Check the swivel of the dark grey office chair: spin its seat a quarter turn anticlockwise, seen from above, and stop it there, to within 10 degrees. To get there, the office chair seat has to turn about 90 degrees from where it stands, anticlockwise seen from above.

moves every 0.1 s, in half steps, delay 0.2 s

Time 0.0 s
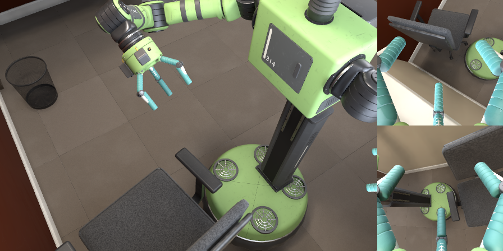C557 R491653377558558443436489424102e475663463 L589641315427565522517486598102e673649336

hold
R504502498500502500500
R509504493502506500500
R521510486506512502500
R532516477510520503500
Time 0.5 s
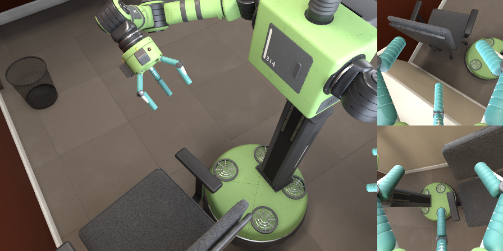C557 R491653377558558443436489424102e475663463 L589641315427565522517486598102e673649336

R546526468514526505500
R555532460517534507500
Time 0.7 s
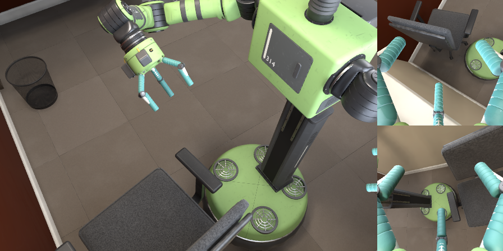C557 R493654376556558442434490426102e475663463 L589641315427565522517486598102e673649336

R559538455519536507500
R560540453519538507500
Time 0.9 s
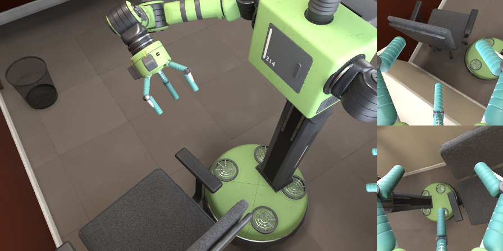C557 R496656374552562440429492430102e475663463 L589641315427565522517486598102e673649336

R560542453519540507500
R560546451519540507500
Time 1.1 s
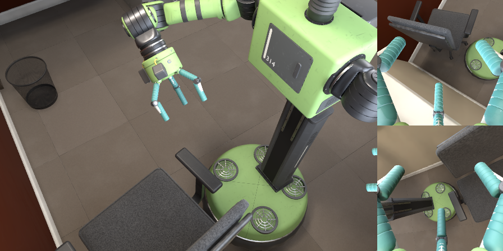C557 R501659370544566439422494438102e474662462 L589641315427565522517486598102e673649335

R560548451521540506500
R560550451520540504500
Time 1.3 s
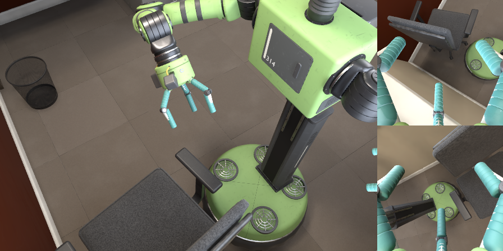C557 R506662366536570438416496446102e474661459 L589641315427565522517486598102e673649335

R560554451520540504500
R560556451519540507500
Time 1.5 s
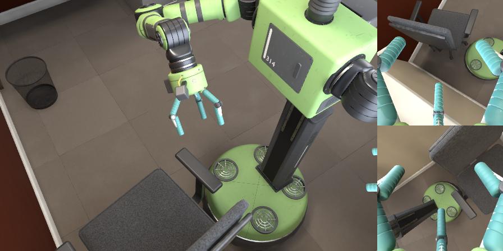C557 R511667362527574439410497456102e474660453 L589641315427565522517486598102e673649335

R558560449519540507500
R558560449519540507500
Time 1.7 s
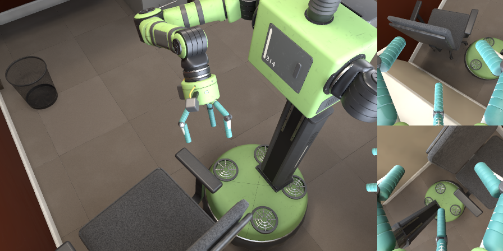C557 R516671358519578441406498467102e475658446 L589641315427565522517486598102e673649335

R556564449521540506500
R556566449521540506500
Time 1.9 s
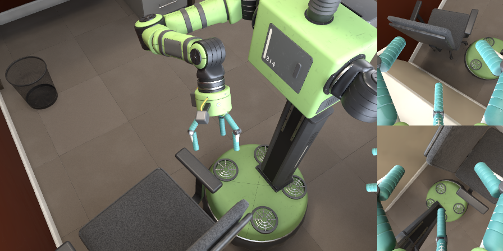C557 R521676354511582443403497477102e476658437 L589641315427565522517486598102e673649336

R556570447521540506500
R556570447519538507500
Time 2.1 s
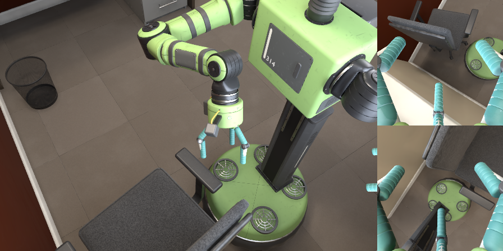C557 R526681349503585447401497489102e480657428 L589641315427565522517486598102e673649336

R556574447519538507500
R554576448519538507500
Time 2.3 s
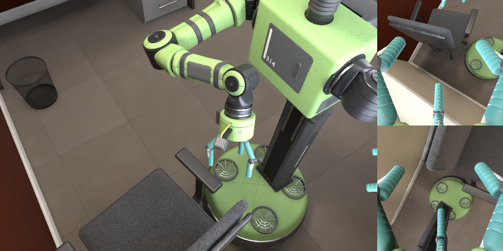C557 R530687345496588453400495500102e485657418 L589641315427565522517486598102e673649336

R550572450518536505500
R543562456514532505500
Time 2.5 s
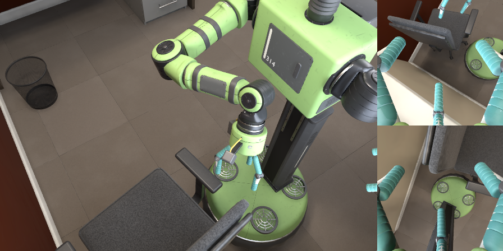C557 R535693340489590459401493511102e491658410 L589641315427565522517486598102e673649336

R532548467510524503500
R521532480506516504500
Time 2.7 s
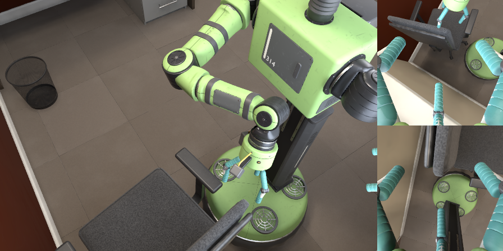C557 R539699336483592466403490521102e499659403 L589641315427565522517486598102e673649336

R511518489504508502500
R506508496
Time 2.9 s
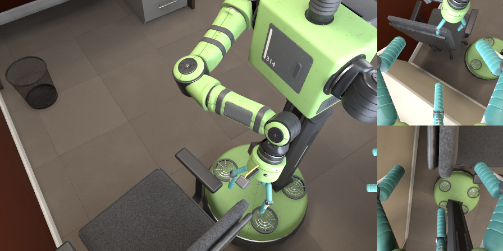C557 R543704333479593471405488529102e505660398 L589641315427565522517486598102e673649336

hold
hold
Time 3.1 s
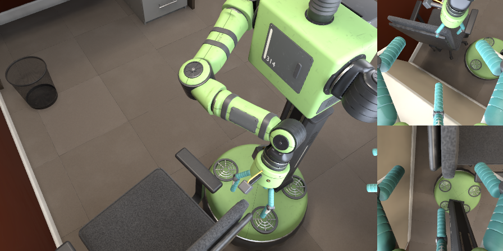C557 R544706331478594473406487532102e508661396 L589641315427565522517486598102e673649336

hold
R496516498
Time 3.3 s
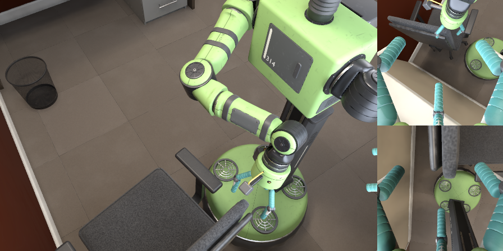C557 R544706331478594473406487532102e508661396 L589641315427565522517486598102e673649336

R490536495
R479562490
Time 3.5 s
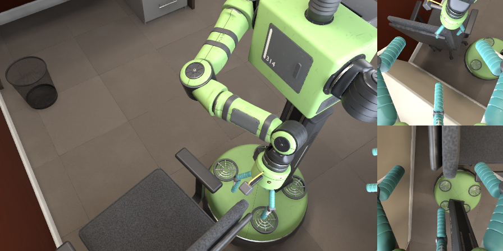C557 R544706331478594473406487532102e508661396 L589641315427565522517486598102e673649336

R471580486
R467594483
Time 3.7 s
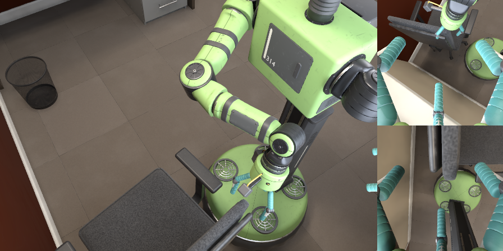C557 R543710331478594473406487532102e508662396 L589641315427565522517486598102e673649336

R469594482
R477576486
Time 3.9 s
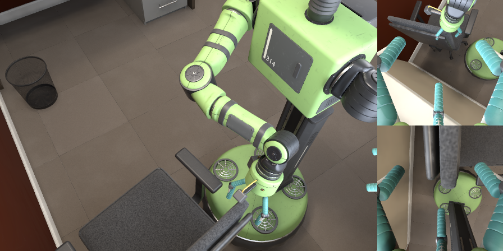C557 R541715330478594473406487532102e508664397 L589641315427565522517486598102e673649336

R483550491500500500460
R492528497500500500460
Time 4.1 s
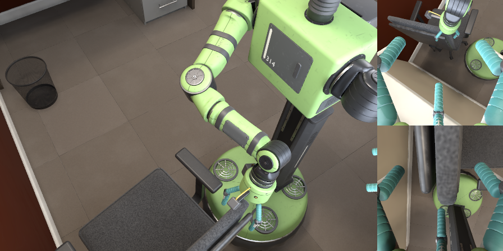C557 R538725328478594474406487532102e508668398 L589641315427565522517486598102e673649336

R496512498500500500460
R502508498498500498460
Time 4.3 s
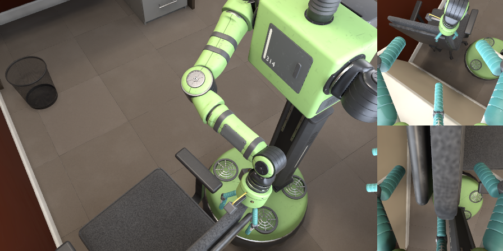C557 R537729327478594474406487532094e509670399 L589641315427565522517486598102e673649336

R502508498500498498490
R502508498500498498490
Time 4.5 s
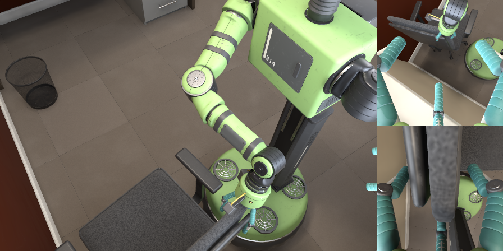C557 R536729327477594474406486532086e509670399 L589641316427565522517486598102e673649336

R502508498500498498490
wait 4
R503504508500496498500
R505500518500492498500
R509500539500484498500
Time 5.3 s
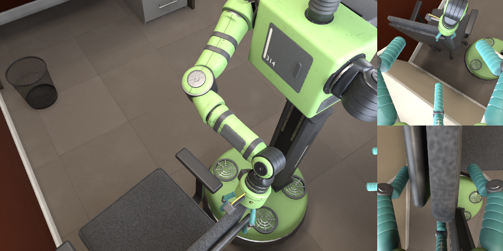C557 R536729327477594474406486532086e509670399 L589641316427565522517486598102e673649336

R511500561500476498500
R511500589500464498500
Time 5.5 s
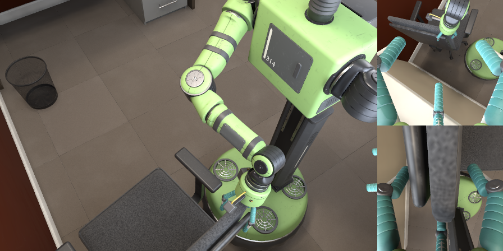C557 R536729329477594473406486531086e508670400 L589641315427565522517486598102e673649336

R509500612500456498500
R502500624500452498500
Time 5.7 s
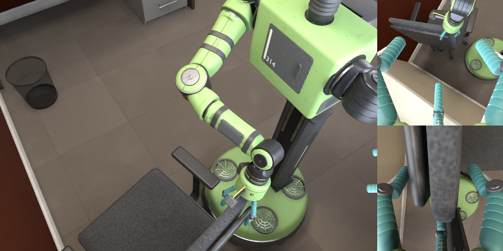C557 R537729334479594472404486524086e505671402 L589641315427565522517486597102e673649335

R492500629500450498500
R484500628500450498500
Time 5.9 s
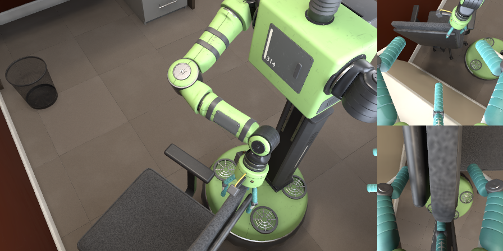C557 R538729343483594469402486512086e499671407 L589641315427565522517486597102e673649335

R474500626502450498500
R466500623502450498500
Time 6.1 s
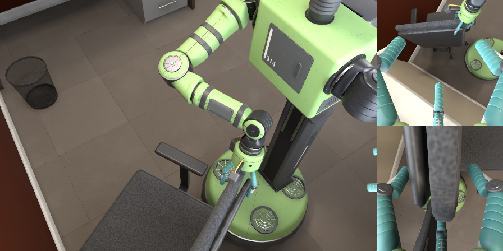C557 R538729354487594467401486499086e492671414 L589641315427565522517486597102e673649335

R457500622502450498500
R447500617502450498500
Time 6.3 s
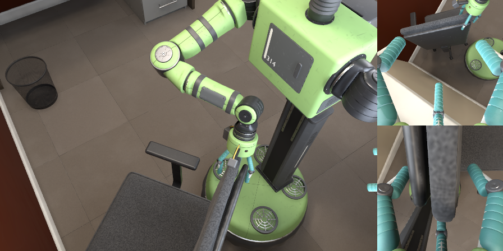C557 R536729365492594466402486485086e486670423 L589641315427565522517486597102e673649335

R439500613502450498500
R432500608502450498500
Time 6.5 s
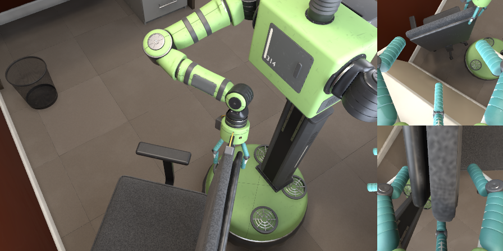C557 R533729375497594465405486472086e480668434 L589641315427565522517486597102e673649336

R424502602500450498500e483434668
R417502597500450498500e499426663
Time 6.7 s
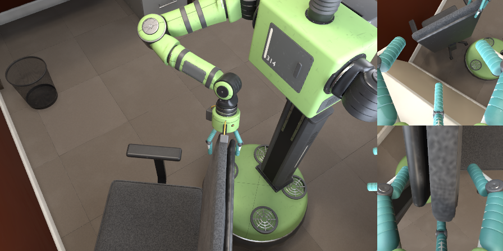C557 R528729385501594465410486458086e476664447 L589641316427565522517486597102e673649336

R411502591502452498500
R404502584502452498500
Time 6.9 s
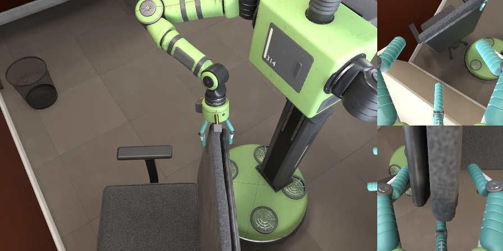C557 R522729394506594466417486446086e474659461 L589641316427565522517486598102e673649336

R400502576502452500500
R395502568502452500500
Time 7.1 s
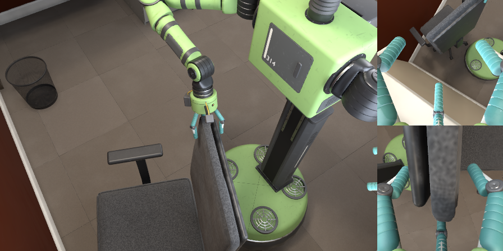C557 R514729402511594467425486435086e474653475 L589641316427565522517486598102e673649335

R390502561502454500500
R392502551502456500500
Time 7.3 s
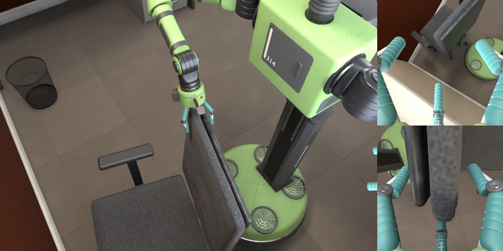C557 R506729409516594469435486425086e477648486 L589641316427565522517486598102e673649335

R397502540502458500500
R410502529502466502500
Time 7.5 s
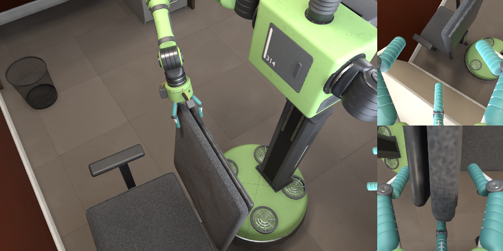C557 R497729415521593471446486417086e480646493 L589641316427565522517486598102e673649335

R427502520502472502500
R449502510502480502500
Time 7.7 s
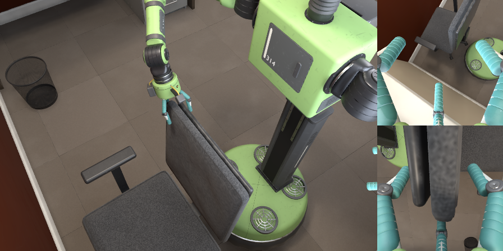C557 R488729419524593473457486411086e482645496 L589641316427565522517486598102e673649335

R464502505504486502500
R480502500
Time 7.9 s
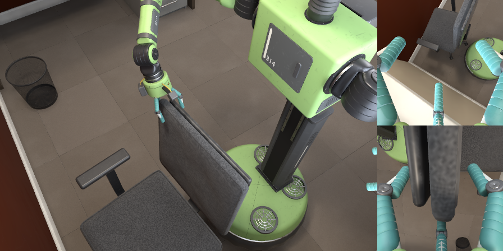C557 R482729421526593475464486408086e482645496 L589641316427565522517486598102e673649335

hold
hold
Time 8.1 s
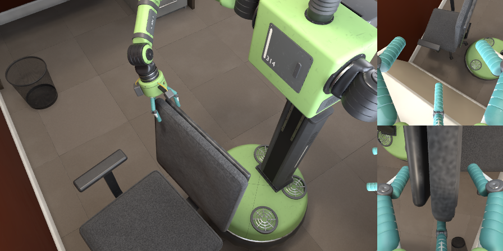C557 R480729421527593477467486407086e482645495 L589641316427565522517486598102e673649335

hold
R498502494502500500516
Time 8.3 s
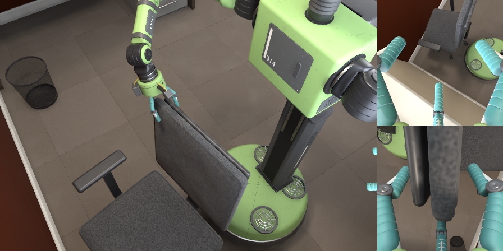C557 R479729422527594477468486406086e481645495 L589641316427565522517486598102e673649335

Re493494492
hold
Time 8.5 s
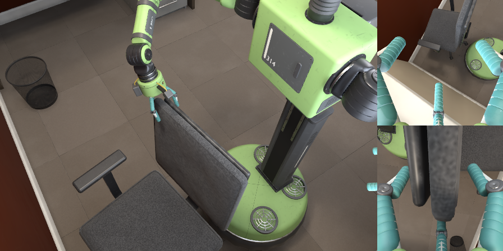C557 R479729422527594477468486406086e481645495 L589641316427565522517486598102e673649335

hold
R500492504
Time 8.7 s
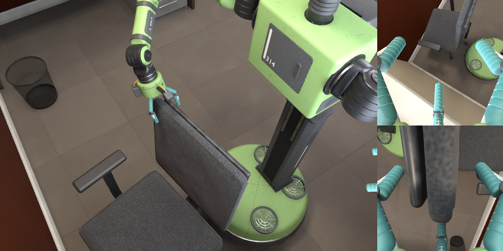C557 R479729421527594478468487406102e481645494 L589641315427565522517486598102e673649335

R499478508
R493456515
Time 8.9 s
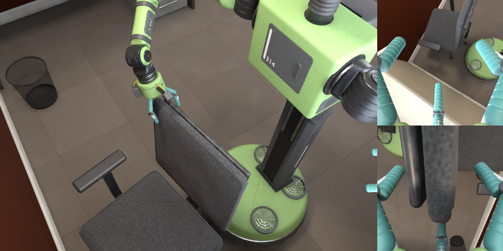C557 R479729421527594478468487406102e481644494 L589641315427565522517486597102e673649335

R488428523
R482410531
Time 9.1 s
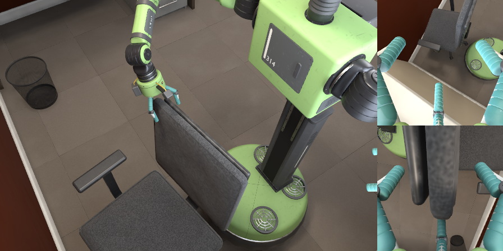C557 R479727422527594478468487406102e481644494 L589641315427565522517486598102e673649335

R483398535
R481396536500500500500
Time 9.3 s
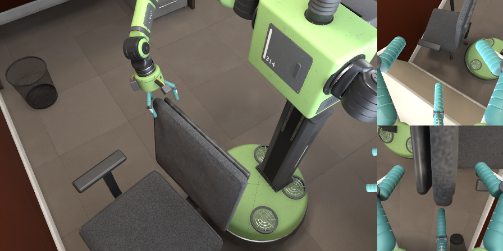C557 R477721423527594478468487406102e483643497 L589641315427565522517486597102e673649335

R481396534
R482408529
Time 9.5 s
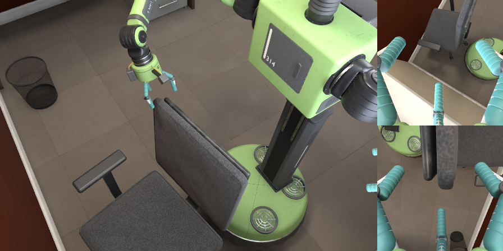C557 R476712427527594478468487406102e485641501 L589641315427565522517486598102e673649335

R488430523
R493458515e509488509
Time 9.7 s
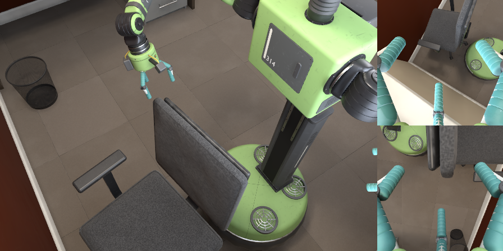C557 R474704429526594477468486406102e488640504 L589641315427565522517486598102e673649335

R496480506e502490502
hold
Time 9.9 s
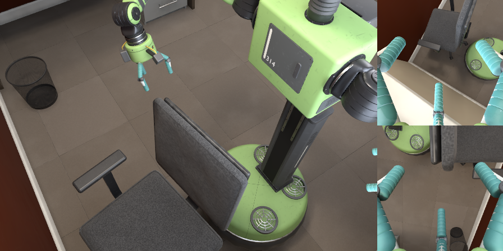C557 R473698431526594477468486406102e489639506 L589641315427565522517486598102e673649335

hold
hold
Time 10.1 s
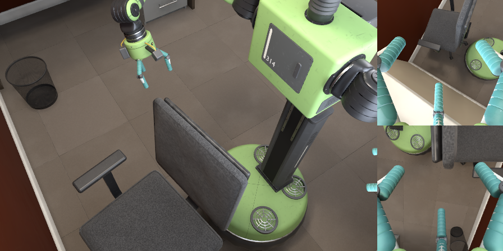C557 R473696432526594477468486406102e490638507 L589641315427565522517486598102e673649335

hold
hold
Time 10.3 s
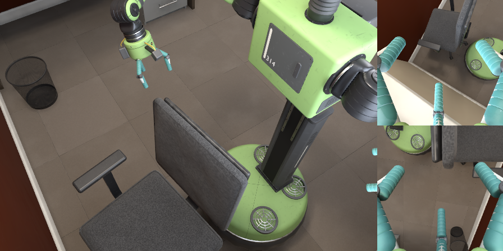C557 R473696432527594478468487406102e490638507 L589641315427565522517486598102e673649336

hold
hold
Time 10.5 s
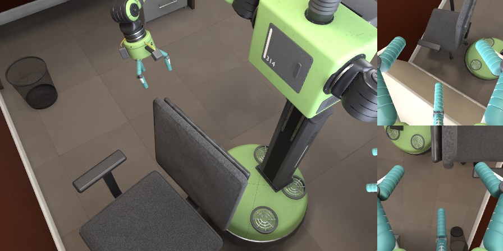C557 R473696432527594478468487406102e490638507 L589641315427565522517486598102e673649336

hold
hold
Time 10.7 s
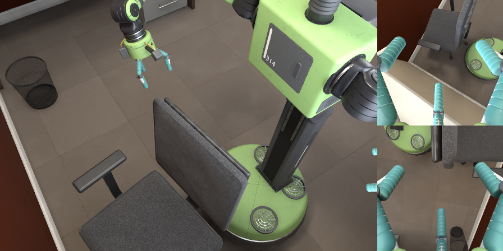C557 R473696432527594478468487406102e490638507 L589641315427565522517486598102e673649336

hold
hold
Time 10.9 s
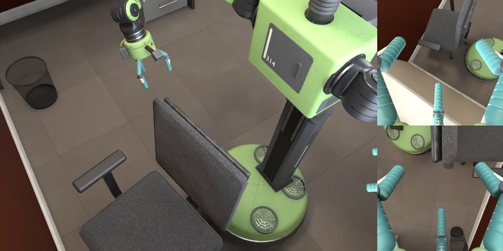C557 R473696432527594478468487406102e490638507 L589641315427565522517486598102e673649336

done
